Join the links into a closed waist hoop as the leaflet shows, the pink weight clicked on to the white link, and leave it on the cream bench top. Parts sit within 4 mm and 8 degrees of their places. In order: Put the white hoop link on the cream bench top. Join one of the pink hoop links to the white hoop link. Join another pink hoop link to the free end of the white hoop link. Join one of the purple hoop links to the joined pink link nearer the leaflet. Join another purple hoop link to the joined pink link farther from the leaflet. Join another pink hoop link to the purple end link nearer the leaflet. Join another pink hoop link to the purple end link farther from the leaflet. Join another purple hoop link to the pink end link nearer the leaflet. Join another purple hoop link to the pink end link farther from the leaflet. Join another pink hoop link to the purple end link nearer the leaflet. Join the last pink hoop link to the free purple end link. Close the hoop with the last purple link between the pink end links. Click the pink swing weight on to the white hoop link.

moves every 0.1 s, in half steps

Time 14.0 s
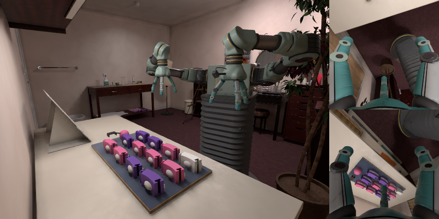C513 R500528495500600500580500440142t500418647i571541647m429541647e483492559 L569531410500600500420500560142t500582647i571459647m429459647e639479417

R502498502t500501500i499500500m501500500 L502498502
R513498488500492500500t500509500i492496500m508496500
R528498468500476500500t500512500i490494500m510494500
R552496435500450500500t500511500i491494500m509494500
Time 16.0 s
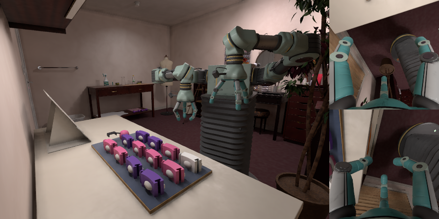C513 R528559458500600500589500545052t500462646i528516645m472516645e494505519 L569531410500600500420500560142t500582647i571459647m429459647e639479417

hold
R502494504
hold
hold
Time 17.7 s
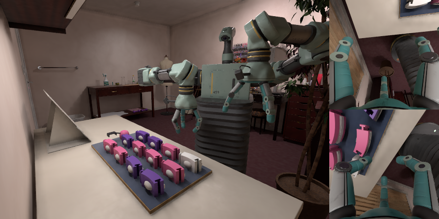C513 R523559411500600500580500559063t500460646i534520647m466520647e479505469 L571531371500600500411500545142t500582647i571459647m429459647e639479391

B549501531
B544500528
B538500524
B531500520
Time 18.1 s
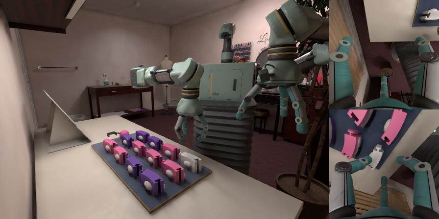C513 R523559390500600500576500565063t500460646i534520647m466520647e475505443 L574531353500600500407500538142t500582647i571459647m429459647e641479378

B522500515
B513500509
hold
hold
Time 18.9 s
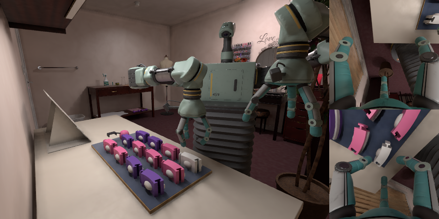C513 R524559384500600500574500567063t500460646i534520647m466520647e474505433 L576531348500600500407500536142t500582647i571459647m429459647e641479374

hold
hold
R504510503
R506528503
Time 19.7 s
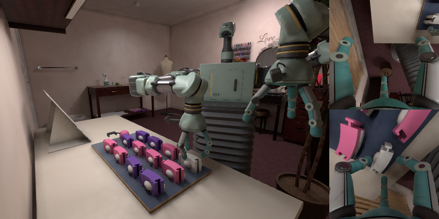C513 R525571384500600500574500567063t500460646i534520647m466520647e474513433 L576531348500600500407500536142t500582647i571459647m429459647e641479374

R500528502
R500514504t500504500i497498500m503498500
R500504502t500511500i490494500m510494500
Rt500511500i490494500m510494500 L500498502
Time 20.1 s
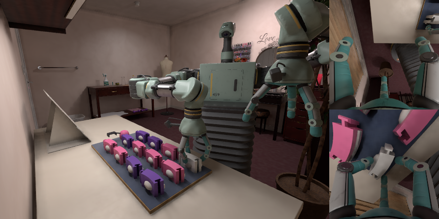C513 R525575384500600500574500567056t500464646i531518647m469518647e474516433 L576531349500600500407500536142t500582647i571459647m429459647e641479374

Rt500511500i490494500m510494500
Rt500501500i498499500m502499500
Rt500506498i492495497m507495497
Rt500511495i486491493m514491493
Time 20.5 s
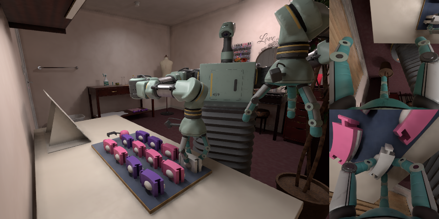C513 R525575384500600500574500567040t500471646i524515647m476514647e475516433 L576531348500600500407500536142t500582647i571459647m429459647e641479374

Rt500515494i482489491m518489491
Ri487491493m514491493
Rt500516494i491491495m510490495
Rt500517494i495490497m505490497
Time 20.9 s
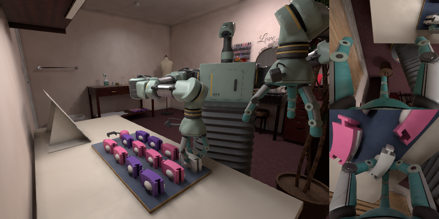C513 R525575384500600500574500567027t500473646i514512643m486512643e475516433 L576531349500600500407500536142t500582647i571459647m429459647e641479374

hold
Rt500516494i495489497m505489497
hold
R500494502i496488496m504488496
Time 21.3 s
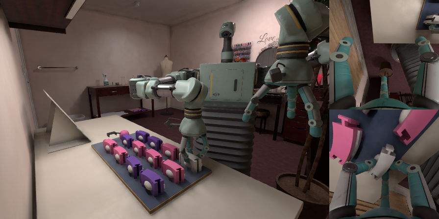C513 R525575384500600500574500567027t500473646i514512644m486512644e475516433 L576531349500600500407500536142t500582647i571459647m429459647e641479374

R500474502
R500448504
R497424506i497488496m503488496
R488414518500498500500
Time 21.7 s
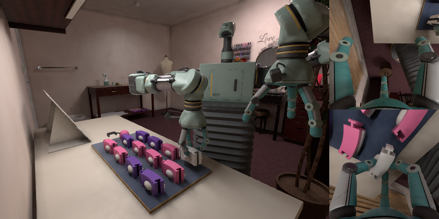C513 R525566384500600500574501567027t500472646i515511644m486511644e474511433 L576531348500600500407500536142t500582647i571459647m429459647e641479374

R463424545500490500500
R437440576500482500500t500517493i498487496m502487496
R412464604500476500500
R402480617500472500500i499487497m501487497
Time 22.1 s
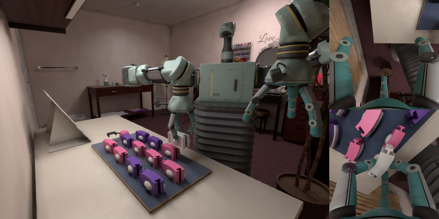C513 R513557397500600499566501575027t500472646i515511644m485511644e465503444 L576531348500600500407500536142t500582647i571459647m429459647e641479374

R396492622500468500500
R396496624500466500500
R398498621500464502500i500488497m500488497
R400498621500464502500
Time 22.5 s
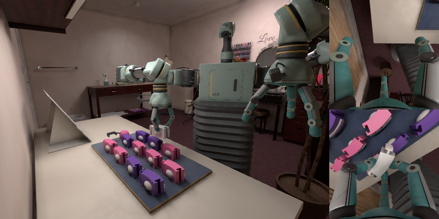C513 R494557419500600498549502587027t500471647i515510644m485510644e451502470 L575531349500600500407500536142t500582647i571459647m429459647e641479374

R400498621500462502500
R398496621500460502500
R398498621500460502500
R398498621498458502500
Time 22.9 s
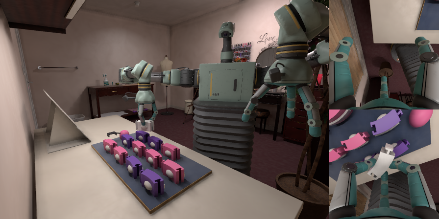C513 R476557440499600497527503596027t500471647i515510644m485510644e446503501 L575531349500600500407500536142t500582647i571459647m429459647e641479373

R398498621498458500500
R400496621500458500500
R400496621500458502500
R400496621500458502500
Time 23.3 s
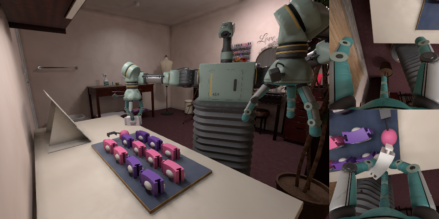C513 R458557461500600496502504600027t500471647i515510644m485510644e451509530 L575531349500600500407500536142t500582647i571459647m429459647e641479373

R398498621500456502500t500519492
R398498621500458500500e550514595
R398498621498458502500e548506581
R398496621498458502500e545498569
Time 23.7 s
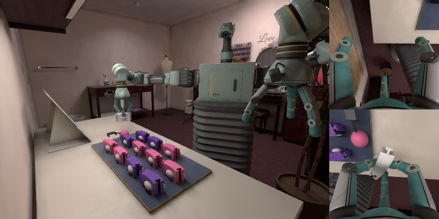C513 R439557482502600495477505597027t500471646i515510644m485510644e460512549 L575531349500600500407500536142t500582647i571459647m429459647e641480373

R398496621498460502500e537492552
R398496621500460502500
R400500621500462500500
R398504619500462502500
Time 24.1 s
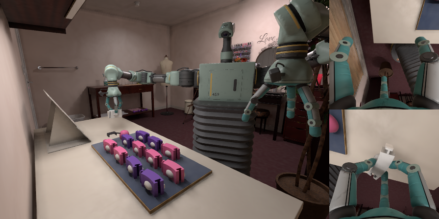C513 R421557504503600495455506589027t500471646i515510644m485510644e466509557 L575531349500600500407500536142t500582647i571459647m429459647e641480373

R400512619498466502500e498484500
R402520617498468502500e490490487
R411538608500472500500e479500474
R421552594500476502500e472506467
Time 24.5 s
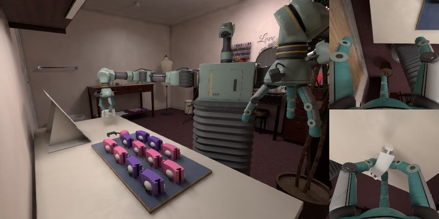C513 R403562524504600494440507579027t500472646i515510644m485510644e466507557 L575531349500600500407500536142t500582647i571459647m429459647e641480373

R446558565500484502500e476516473
R468554536500490502500
R490534513
hold
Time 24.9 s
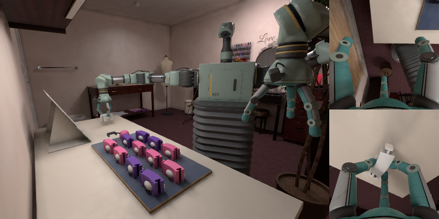C513 R397571531504600495435507576027t500472646i515510644m485510644e463509553 L575531349500600500407500536142t500582647i571459647m429459647e641480373

hold
hold
hold
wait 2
R504498500
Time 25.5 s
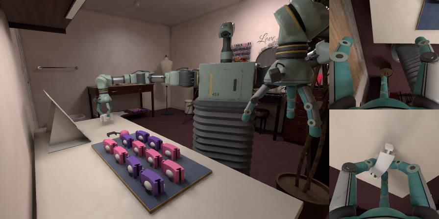C513 R397571531504600495435507576027t500472646i515510644m485510644e463509553 L575531349500600500407500536142t500582647i571459647m429459647e641480373

hold
R504496500
hold
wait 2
R502512502
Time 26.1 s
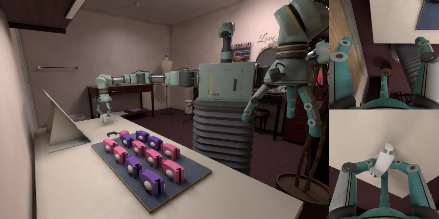C513 R397571530504600495435507576027t500472646i515510644m485510644e463509553 L575531349500600500407500536142t500582647i571459647m429459647e641480373

R502526502500502502500
R502532502
R502528502
R502520502500502500500
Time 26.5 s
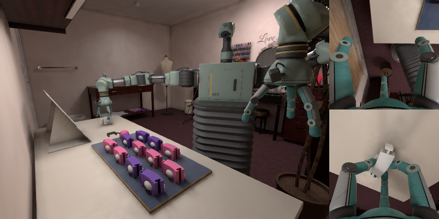C513 R397577531503600495436506576027t500472646i515510644m485510644e463511553 L575531349500600500407500536142t500582647i571459647m429459647e641480373

R502512502
R504504501
R504500501
hold
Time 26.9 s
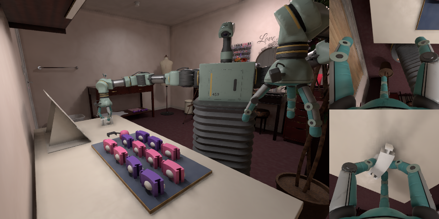C513 R398578531503600495436506577027t500471646i515510644m485510644e463511553 L576531349500600500407500536142t500582647i571459647m429459647e641480373

hold
Rt500515494i498495498m502495498
Rt500505498i500497499m500497499
Rt500499500i501500500m499500500
Rt500498500i502500500m498500500
R502496502i501500500
R502494500t500499500i502500500m498500500
R502492500t500496500i506502501m494502501
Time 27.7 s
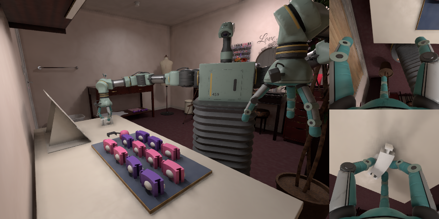C513 R398578531504600495436506577032t500468647i517512644m483512644e463511553 L575531349500600500407500536142t500582647i571459647m429459647e641480373

R502488500t500492500i514506502m487506502
R502482502t500495500i510504502m490504502
R502462502t500492500i513506502m487506502
R505444495t500497500i508504501m491504501
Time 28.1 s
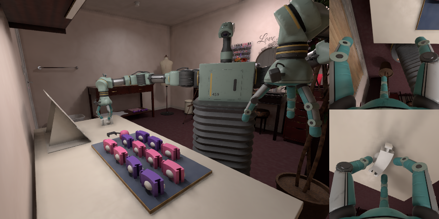C513 R397575531503600495436506577056t500460647i530517646m471517646e463510553 L575531349500600500407500536142t500582647i571459647m429459647e641480373

R518432468502498500500e502484502
R532434436502494500500i503502500
R550448395502490500500t500501500
R562466369500488500500m499501500
